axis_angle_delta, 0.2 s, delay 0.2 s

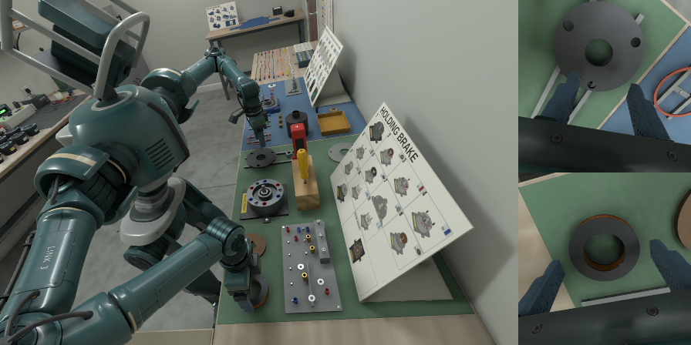R 339 -263 40, 0 1 -100, -12 99 1, 96. L 296 290 88, 0 0 -100, -44 90 0, 53. Base. Camera 526 -527 637, -24 73 -64, 97 14 -20

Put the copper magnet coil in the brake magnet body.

right position: 0.0 0.0 -1.6; rotation: 0.57 -0.82 0.07 0.1
left position: 0.0 0.0 0.0
